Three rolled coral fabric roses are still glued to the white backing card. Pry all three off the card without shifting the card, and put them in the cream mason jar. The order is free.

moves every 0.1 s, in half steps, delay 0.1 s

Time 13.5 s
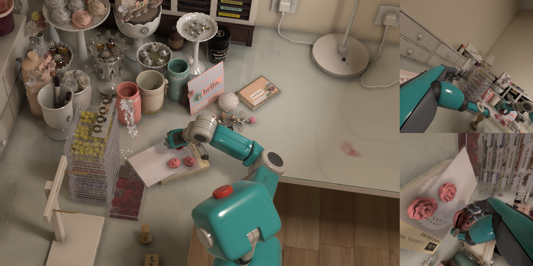C553 R505884529509586550403518485029t510512582i514550582m503551583r492546580l482547572e565868500 L474858406531484594594517471064t510508581i514431582m503430583r492430580l481431568e514865328

Ri500496500m500497500
hold
Rt500508499i500495500
R500496502t500509498m500496499r500499500
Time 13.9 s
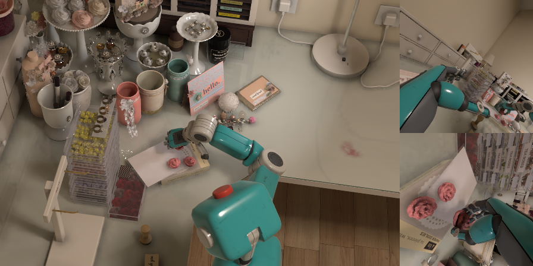C553 R505884529509586550403518485029t510512582i514550583m503551583r492546581l482546572e565868500 L474858406531484594594517471064t510508581i514431582m503430583r492430580l481431568e514865328

R496488512500508508500l500499500
R492476524500516516500i499495499
R488468534500522524500
R485464538500524526500
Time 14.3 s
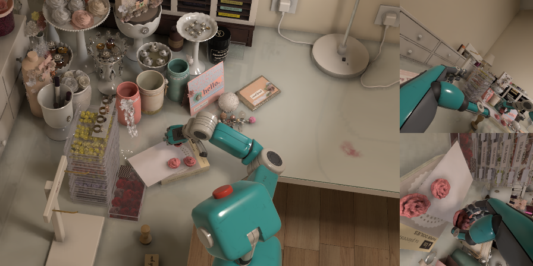C553 R504882532507587549401513490028t510513582i514550583m503551583r492545581l482546572e564868500 L474858406531484594594517471064t510508581i514431582m503430583r492430580l481431568e514865328

R483462540500526528500
R483462540500526528500
R483464540500526528500 L502500498
R483464540500526526500
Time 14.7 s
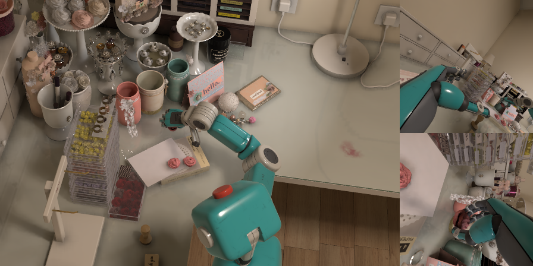C553 R500874541498588548401494509027t510513582i513549583m503550582r492545581l482545572e561866502 L474858406531484594594517471064t510508581i514431582m503430583r492430580l481431568e514865328

R483468540500526526500
R483472540500526528500
R483474542500526528500
R483478542500526528500
